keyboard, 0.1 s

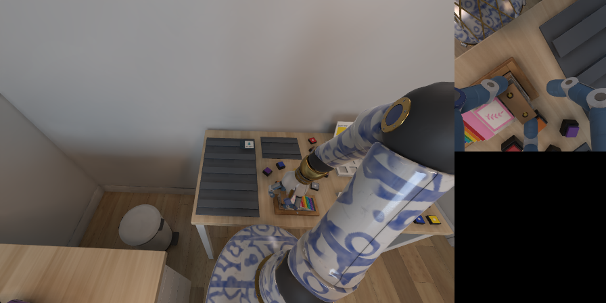R 200 668 319, -26 97 2, -42 -13 90, 54, tips 0 -37 146, 25 15 145, -33 20 146. Base. Camera 743, 0 78 62, 100 0 0

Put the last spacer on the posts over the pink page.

> f4 w1 x15
